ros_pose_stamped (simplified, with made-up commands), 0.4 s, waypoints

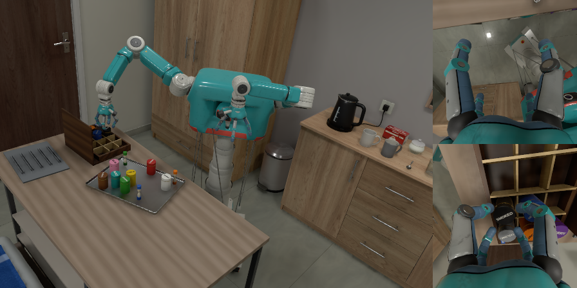R 175 -633 97, 1 0 -100, 7 -100 0, 52, tips 0 -33 123, 33 0 123, 0 33 123, -33 0 123. L 418 31 309, 0 0 -100, 0 -100 0, 126, tips 0 73 123, 73 0 123, 0 -73 123, -73 0 123. Base. Camera 1819 7 1071, -86 -3 -51, -10 99 12
right_pose: {position: {x: 0.1747, y: -0.6327, z: 0.0967}, orientation: {x: -0.999, y: -0.034, z: -0.004, w: 0.001}}
right_gripper: {position: 0.0520}
right_thumb: {thumb_x: 0.0000, thumb_y: -0.0329, thumb_z: 0.1229}
right_index: {index_x: 0.0327, index_y: 0.0000, index_z: 0.1232}
right_middle: {middle_x: 0.0000, middle_y: 0.0326, middle_z: 0.1232}
right_ring: {ring_x: -0.0326, ring_y: 0.0000, ring_z: 0.1230}
left_pose: {position: {x: 0.4176, y: 0.0308, z: 0.3088}, orientation: {x: -1.000, y: 0.000, z: 0.001, w: 0.000}}
left_gripper: {position: 0.1261}
left_thumb: {thumb_x: 0.0000, thumb_y: 0.0727, thumb_z: 0.1231}
left_index: {index_x: 0.0728, index_y: 0.0000, index_z: 0.1231}
left_middle: {middle_x: 0.0000, middle_y: -0.0728, middle_z: 0.1231}
left_ring: {ring_x: -0.0728, ring_y: 0.0000, ring_z: 0.1231}
base: {forward: 0.0000, left: 0.0000, turn_left: 0.000}

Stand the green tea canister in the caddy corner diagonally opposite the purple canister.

right_pose: {position: {x: 0.2313, y: -0.5968, z: 0.1267}, orientation: {x: -0.999, y: -0.034, z: -0.003, w: 0.002}}
right_gripper: {position: 0.0525}
right_thumb: {thumb_x: 0.0000, thumb_y: -0.0323, thumb_z: 0.1229}
right_index: {index_x: 0.0332, index_y: 0.0000, index_z: 0.1231}
left_pose: {position: {x: 0.4177, y: 0.0310, z: 0.3084}, orientation: {x: -1.000, y: 0.000, z: 0.001, w: 0.000}}
base: {forward: -0.0001, left: 0.0000, turn_left: 0.000}
